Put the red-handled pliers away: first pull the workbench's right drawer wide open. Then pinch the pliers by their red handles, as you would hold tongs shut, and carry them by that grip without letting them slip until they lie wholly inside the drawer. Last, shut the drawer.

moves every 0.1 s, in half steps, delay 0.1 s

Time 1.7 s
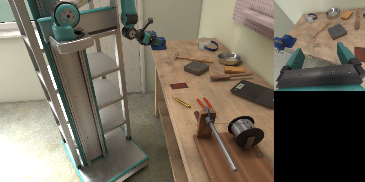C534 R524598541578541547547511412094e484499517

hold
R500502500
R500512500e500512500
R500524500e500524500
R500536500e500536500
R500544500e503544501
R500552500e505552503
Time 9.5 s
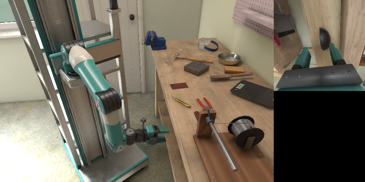C534 R530687428595520522520402504056e465614408

R547500504501500496500
R558496505501502496500
R556496503501502496500
R547496504
R537500503499500498500
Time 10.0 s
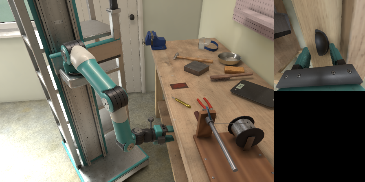C534 R541686429596517521517401504056e472615414

R533498504
R518500503
hold
R499500498
R500500500500500500460
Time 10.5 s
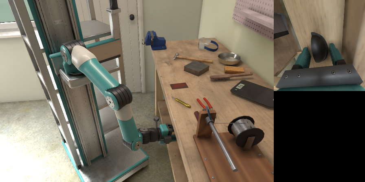C534 R548686429596516521516401504056e475616417

R500500500500500500460
R500500500500500500460
R500500500500500500466
hold
hold
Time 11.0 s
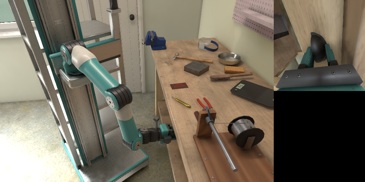C534 R548686429596516521516401502034e475616417

R489502497496500501500
R476502497
R453504496495500504500
R425504494494498506500
R393504492494498508500
R379504490493498511500
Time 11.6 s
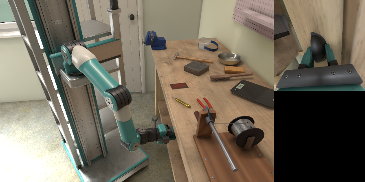C534 R543686429596516521516401502034e473616415

R377504490493498511500
R381504489491500511500
R379504490491500511500
R379504490
R381504489490502509500
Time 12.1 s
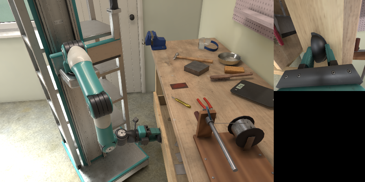C534 R516686428595519524519402502034e454615402

R381504489
R381502489
R381502489
R379502488
R381502487
